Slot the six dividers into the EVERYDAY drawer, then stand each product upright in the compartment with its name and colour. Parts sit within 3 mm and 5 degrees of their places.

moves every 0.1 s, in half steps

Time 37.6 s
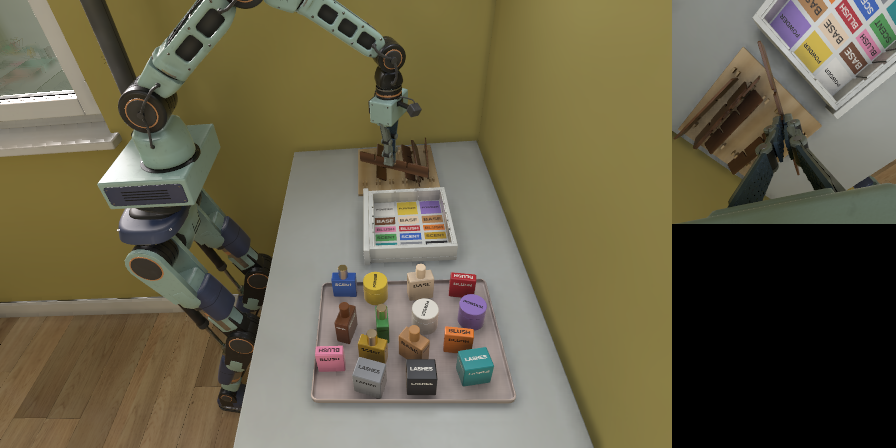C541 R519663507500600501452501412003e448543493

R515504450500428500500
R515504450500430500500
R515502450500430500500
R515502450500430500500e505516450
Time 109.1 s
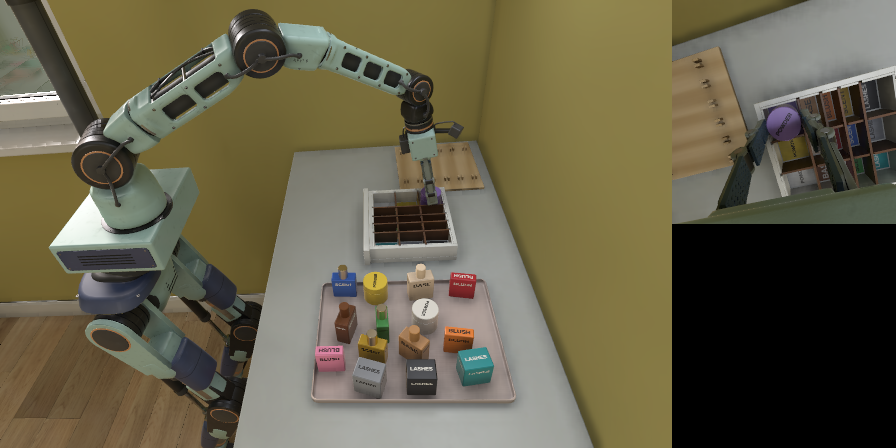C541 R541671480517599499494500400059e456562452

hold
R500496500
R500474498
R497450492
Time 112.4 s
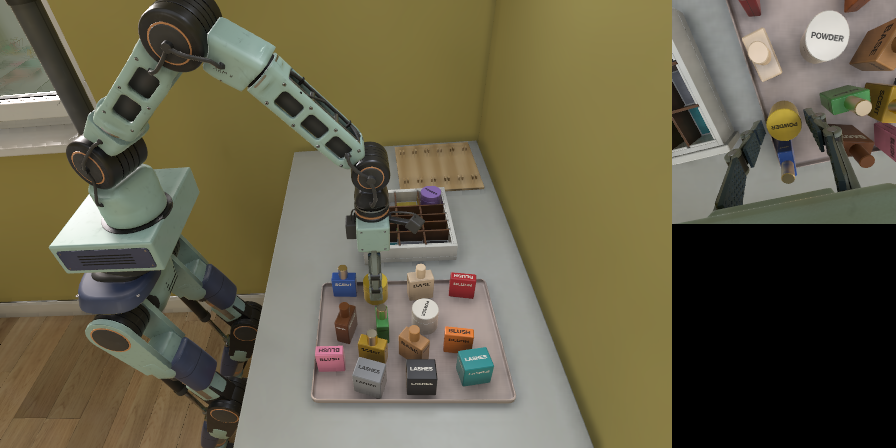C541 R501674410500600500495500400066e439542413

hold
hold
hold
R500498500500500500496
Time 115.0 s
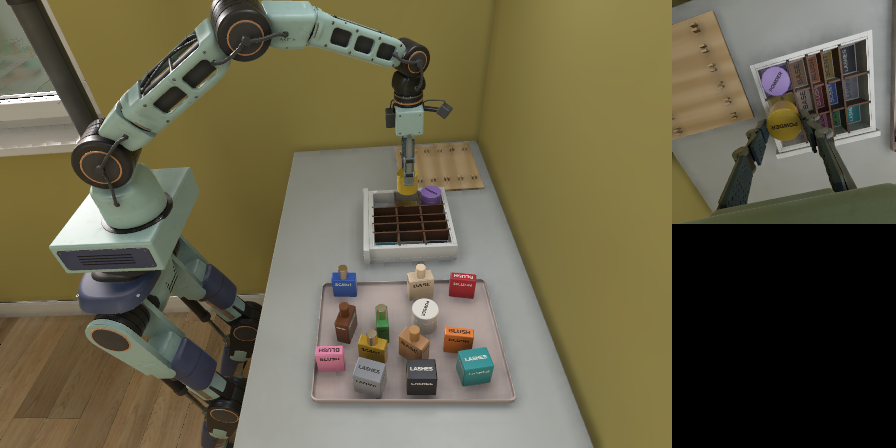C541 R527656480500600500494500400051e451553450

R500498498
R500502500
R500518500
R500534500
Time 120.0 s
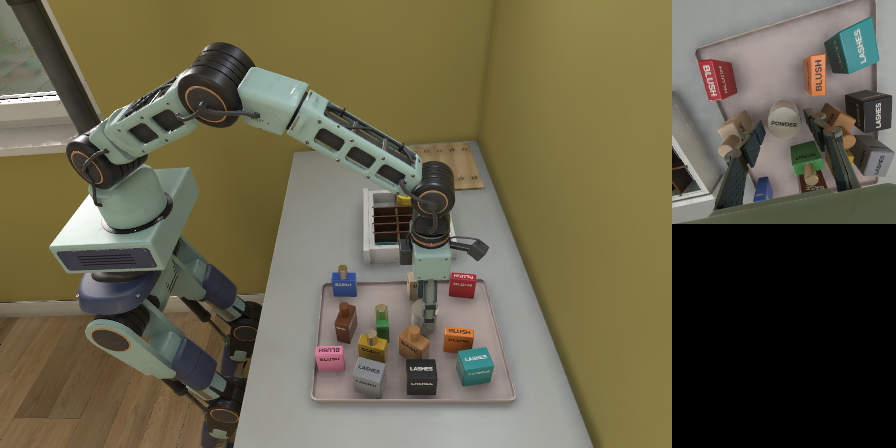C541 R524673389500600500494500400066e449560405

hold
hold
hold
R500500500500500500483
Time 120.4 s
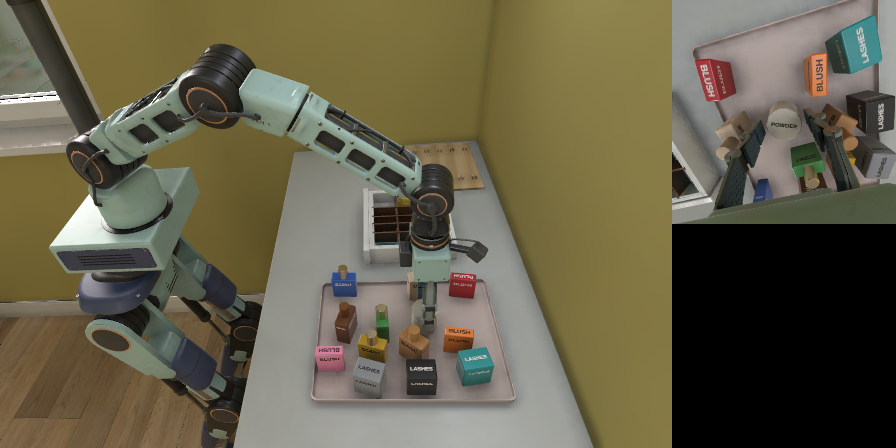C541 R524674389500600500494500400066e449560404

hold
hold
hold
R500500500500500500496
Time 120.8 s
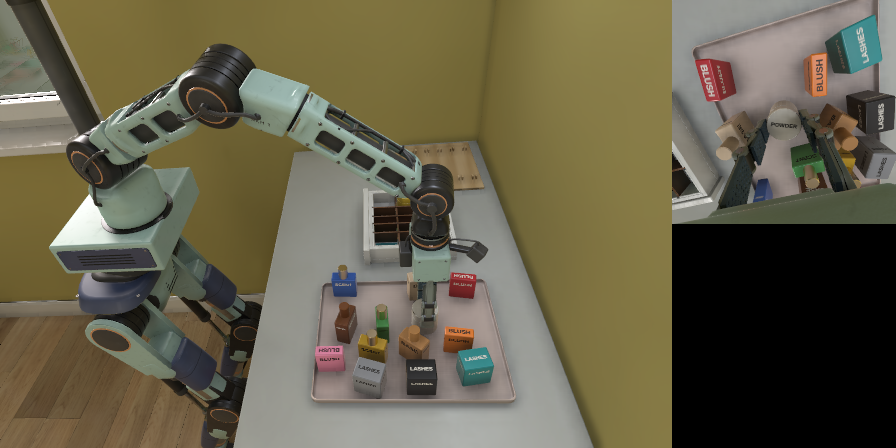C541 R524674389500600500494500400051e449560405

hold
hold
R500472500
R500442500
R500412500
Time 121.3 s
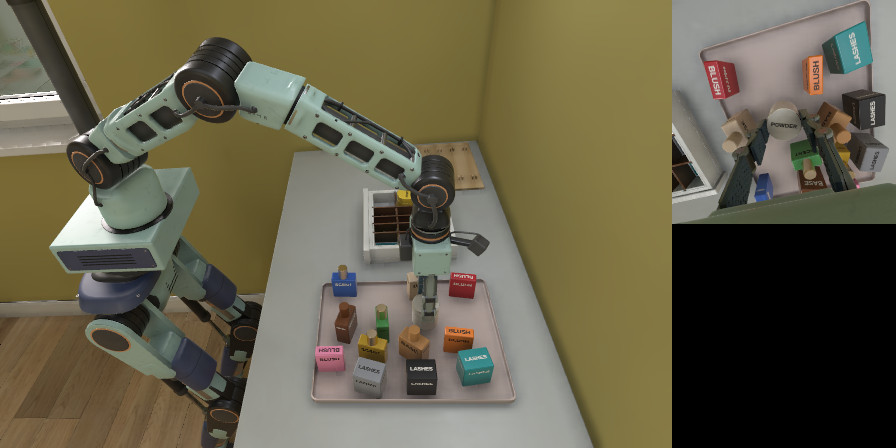C541 R524667389500600500494500400051e447557405

R499400504
R495410529
R490434559
R488466590e482462534
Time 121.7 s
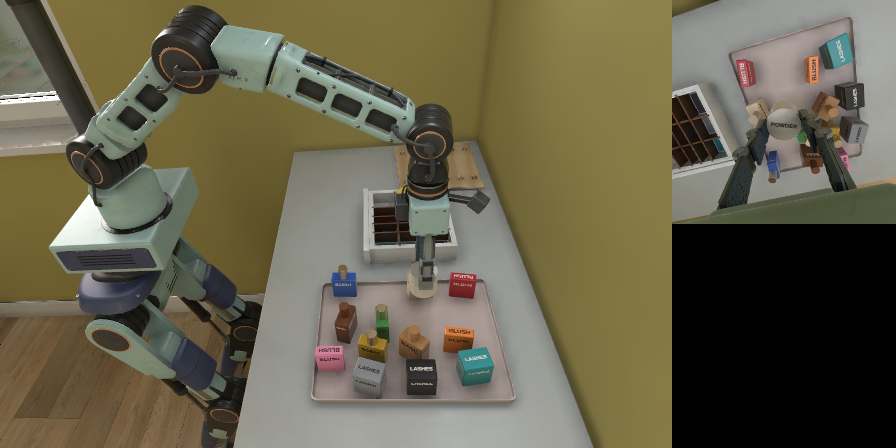C541 R523649395501600500494500400051e442547410

R486486610
R485502619
R485510619502500500500
R485514617
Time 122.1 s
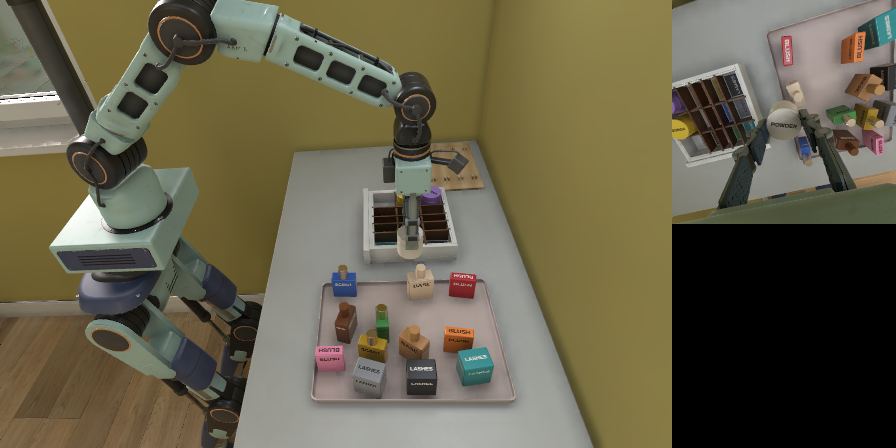C541 R520648420501600500494500400051e440541420

R485512619
R485512619
R483512617
R484512615
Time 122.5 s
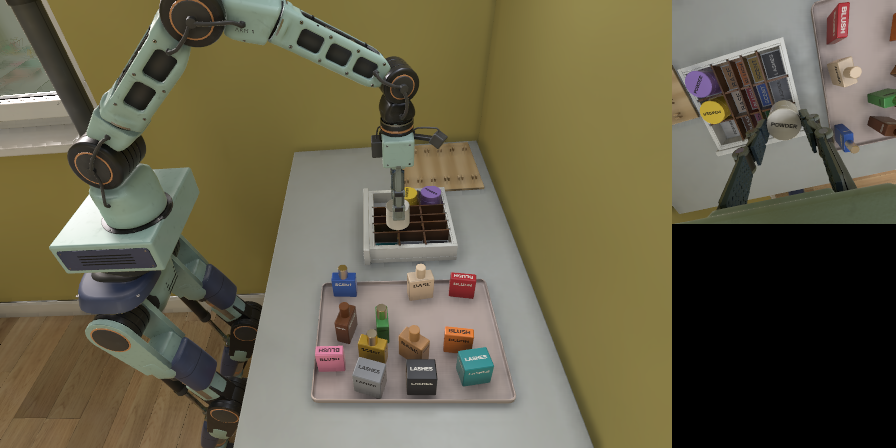C541 R516651447501600500494500400051e440539431

R485514617
R485514619
R486512612
R488508592
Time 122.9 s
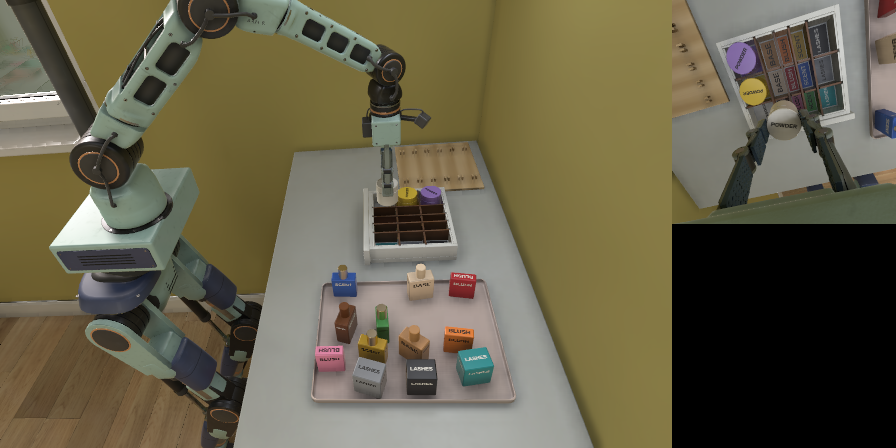C541 R513654472500600500494500400051e442540444

R491506565
R496504533
hold
hold
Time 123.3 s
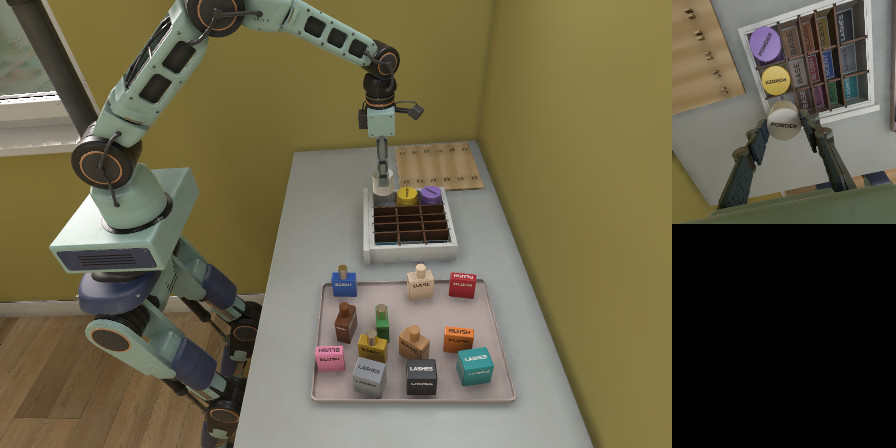C541 R512655481500600500494500400051e443542448

hold
R500518500
R500536500
R500540500
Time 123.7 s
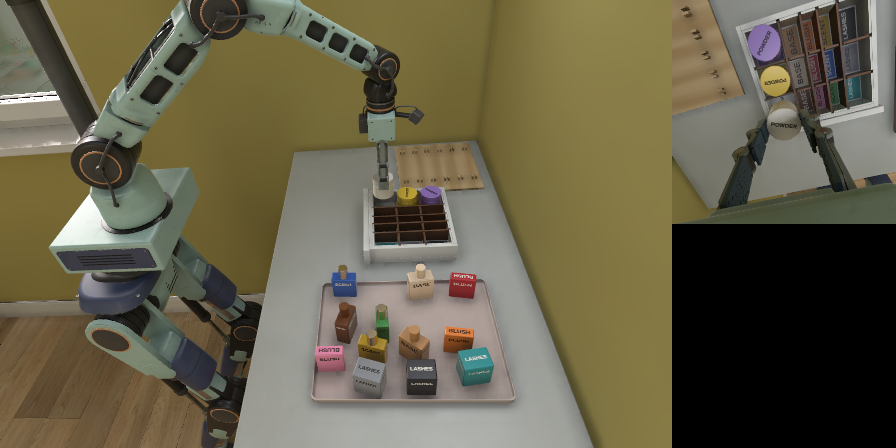C541 R512659481500600501494501400051e444543448

R500536500
R500532500
R500532500e514514497
R500530500e511514496
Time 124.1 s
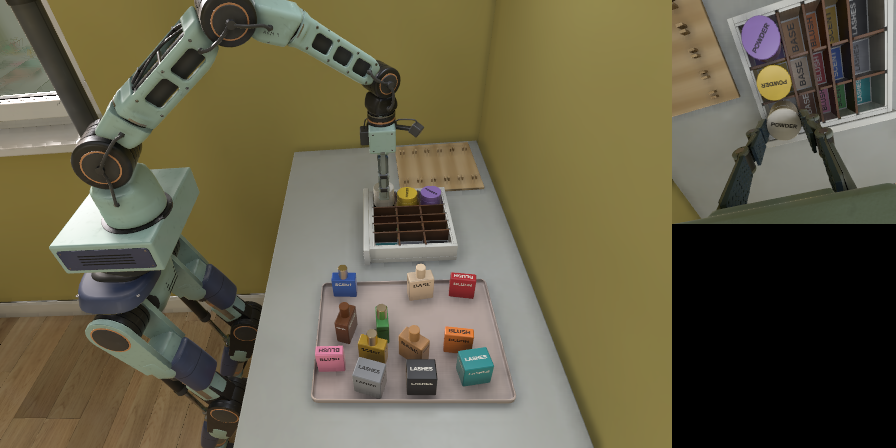C541 R512667481500600501494501400051e447547449

R500526498
hold
R500502500
hold
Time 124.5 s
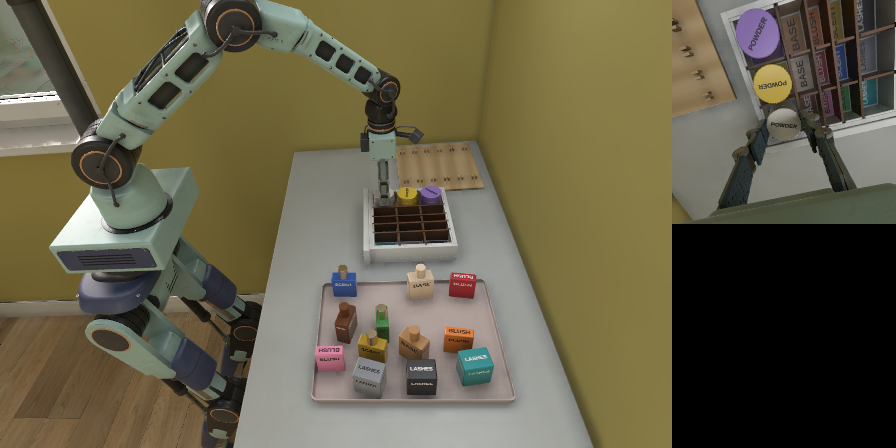C541 R512670481500600501494501400051e448548449

hold
R500504500
R500510500500500500510
hold
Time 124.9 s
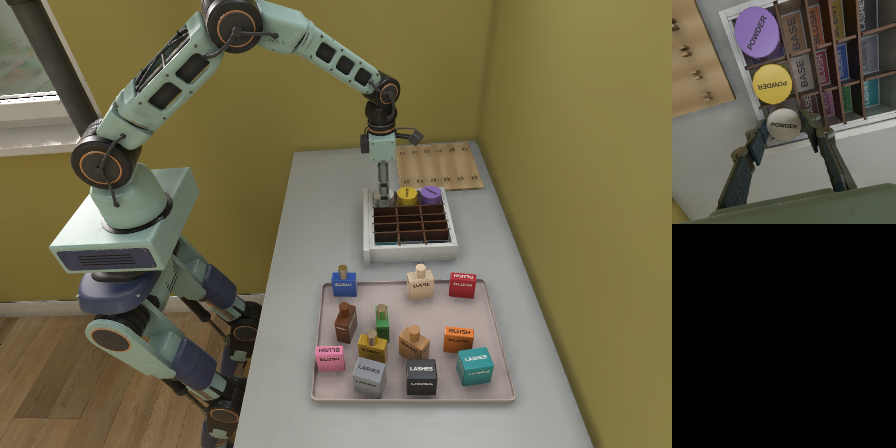C541 R512671481500600501494501400058e448549449

hold
hold
R500496500
R500474498
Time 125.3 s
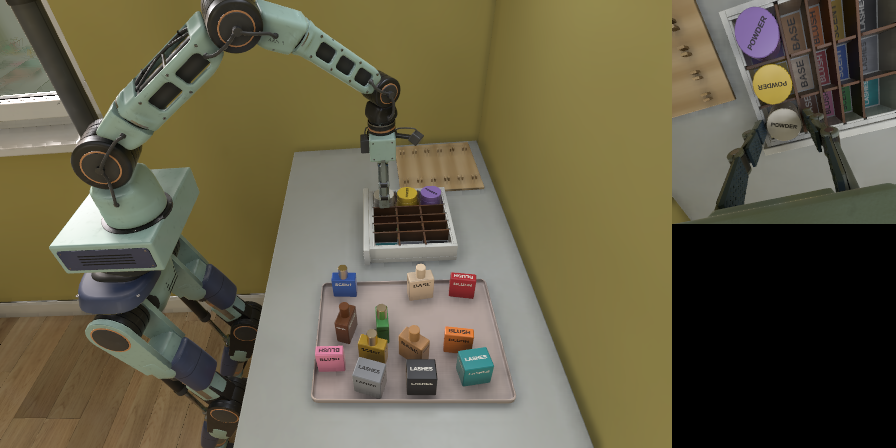C541 R512671481500600501494501400061e448549449

R502448491
R509436462500502498500
R516444430500504498469
R521462405499504496500
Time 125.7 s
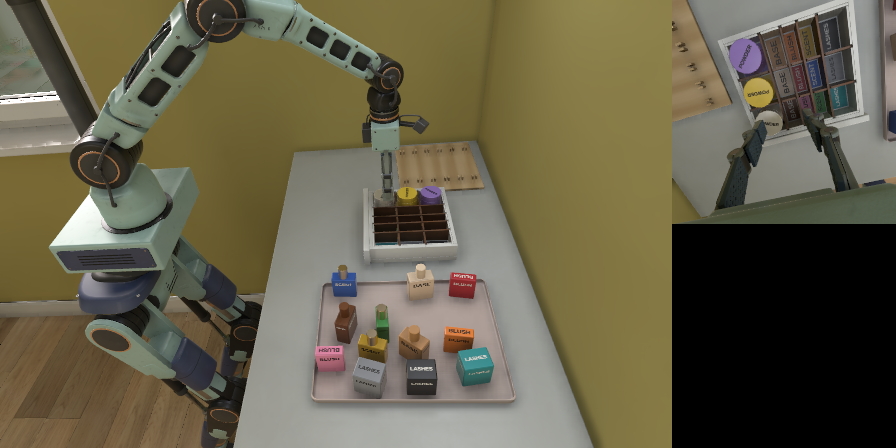C541 R514658470502600501492501400059e444542444

R525480390499504496500
R527494381499504496500
R529500381499506494500
R529502379499506494500
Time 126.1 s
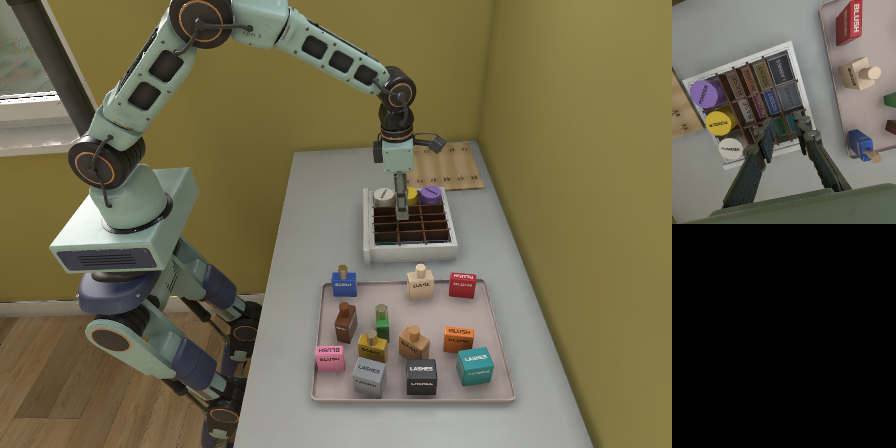C541 R520657444506600500489501401030e442541433

R527502381499506494500
R527502383499506492500
R527502383499506492500
R525502382499506492500e502518443
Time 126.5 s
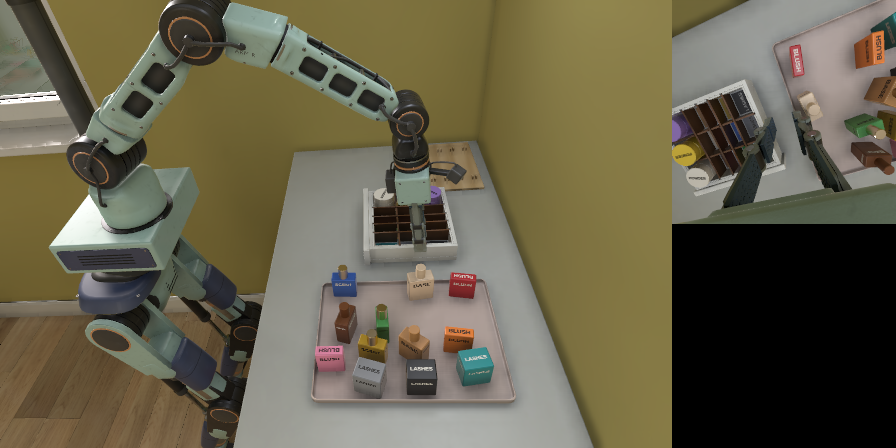C541 R526657418511599499484501401030e442543421

R527502379499506494500e501522441
R529500381497504494500e504528446
R527502383497504494500
R526502385499504494500
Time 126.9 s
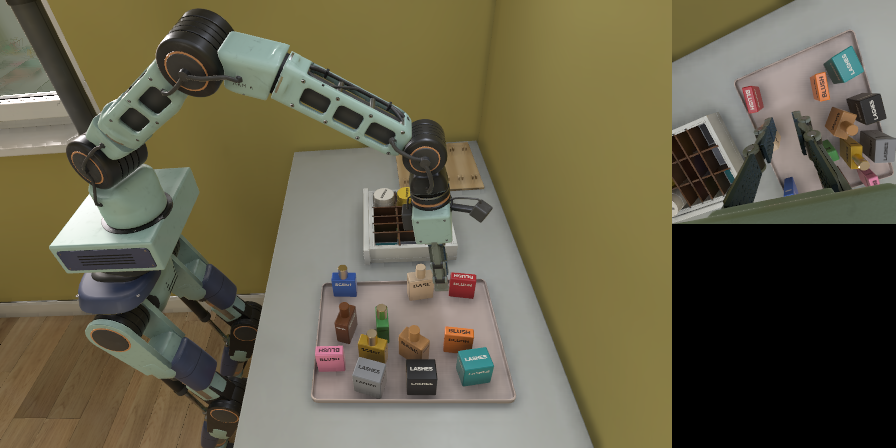C541 R532657392515599498481501402030e444549409

R526500387499504494500
R522500409
R514502434497502496500
R508500466
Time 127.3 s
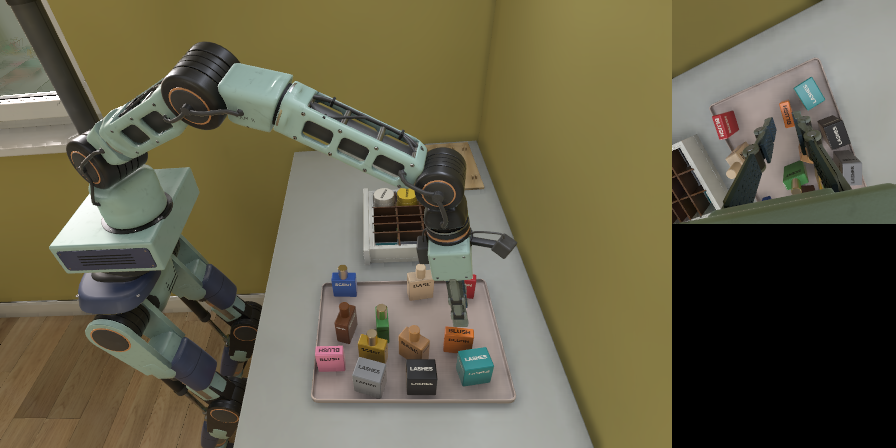C541 R536658374517598497479501402030e445558400

hold
hold
hold
R500522502500502500500
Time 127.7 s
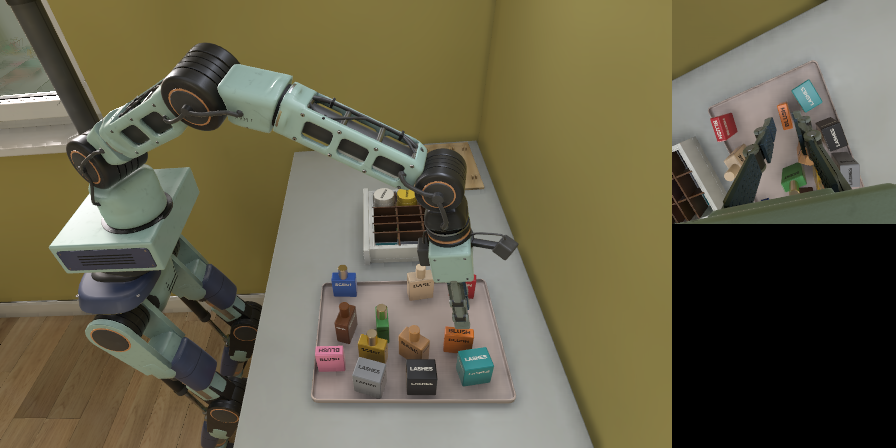C541 R537658373518598496479500402030e445558400

R502544502500504500500
R502558502
R502554502500502500500
R498544500
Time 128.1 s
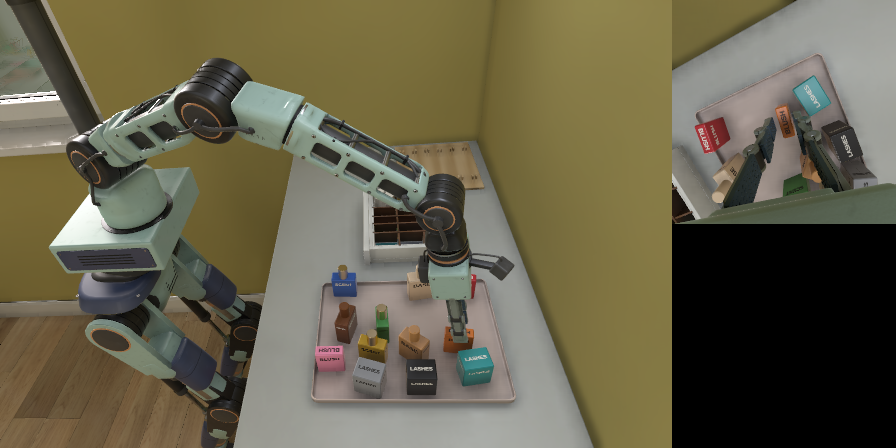C541 R537670374517598496477501403030e448563399

R500530500
R500514500
R500504500
hold
hold
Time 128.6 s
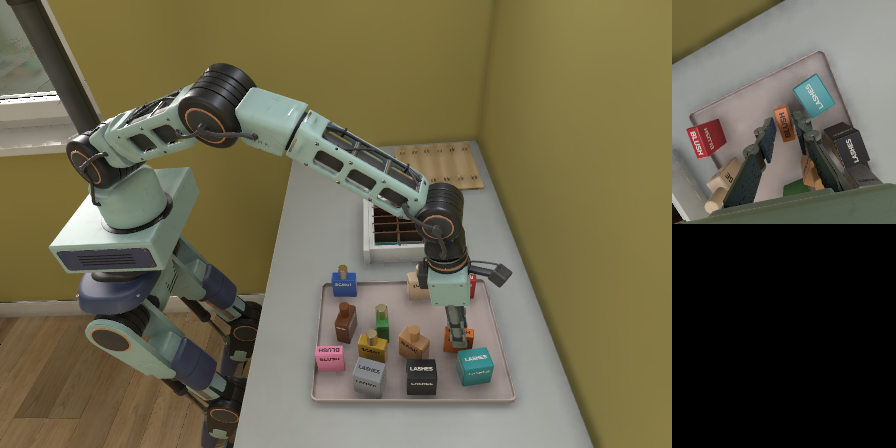C541 R537672374518598496477500403030e449565399

R500500500500500500488
hold
hold
hold
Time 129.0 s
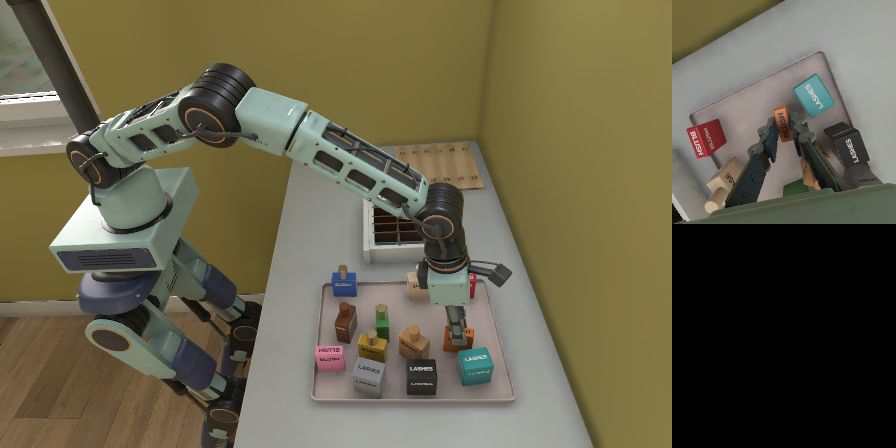C541 R537672374518598496477500403020e449565399

R500500500500500500496
hold
hold
hold
R500474502
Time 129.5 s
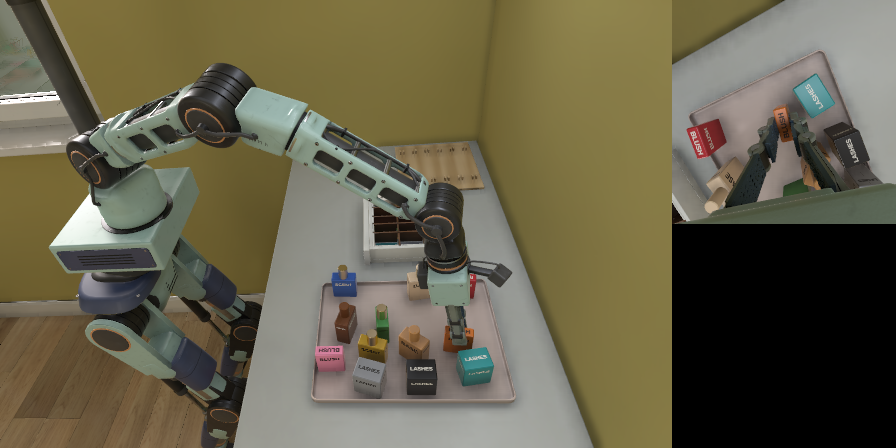C541 R537672374518598496477500403020e449565399

R500446512500498500500
R502426544500496500500
R502426577500494500500
R503444603500494502500
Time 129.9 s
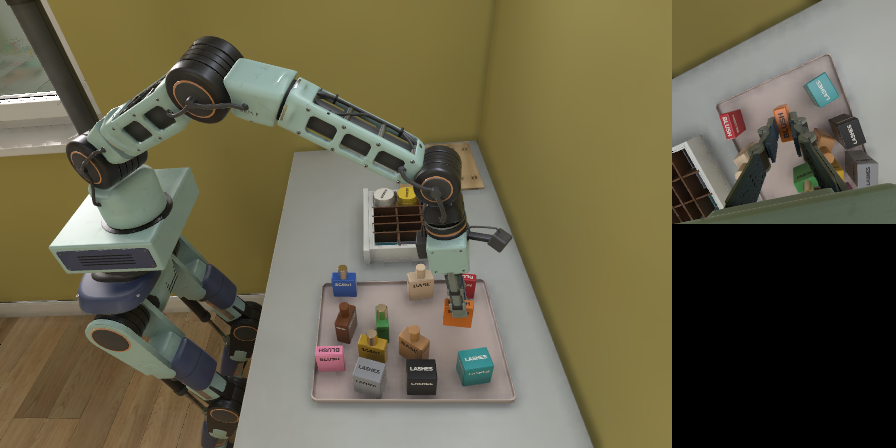C541 R537658383518598497479500402020e446555404

R505466615500494502500
R506484621500492502500
R504492623500492500500
R504496623502492500500
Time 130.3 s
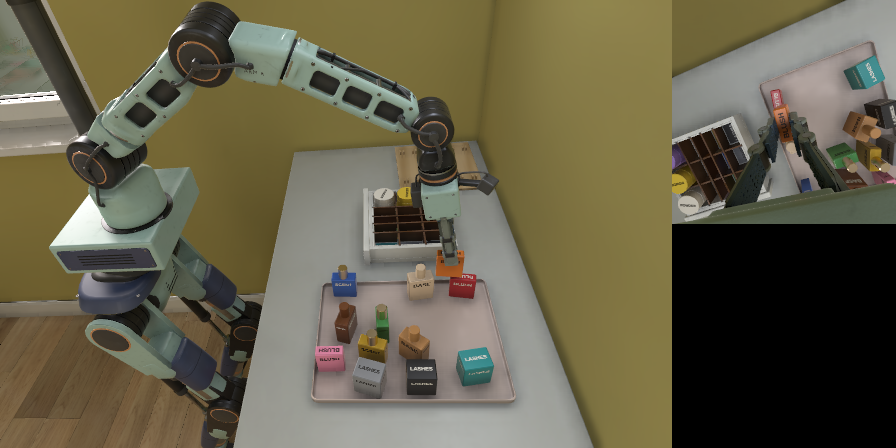C541 R538653409518598497484500401020e446548417

R504500621502492502500e506494546
R506502623500492500500e509498547
R505504625500492500500
R505502625502492500500
